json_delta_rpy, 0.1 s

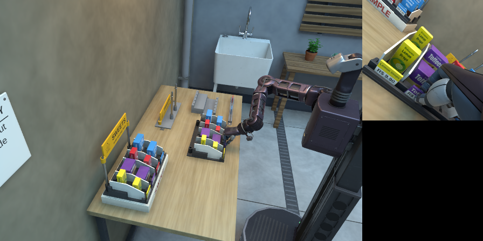R 472 38 41, 17 3 -99, 96 20 17, 0, tips 13 33 105, 13 47 106, 5 37 57, -8 33 52, -17 32 48. Base. Camera 228 1135 965, 35 -73 -58, -89 -45 4

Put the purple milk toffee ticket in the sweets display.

{"arm": {"grip": 0.03, "thumb": {"thumb_x": 0.1, "thumb_y": -4.1, "thumb_z": -0.4}, "index": {"index_x": -0.5, "index_y": 3.4, "index_z": -0.4}}}
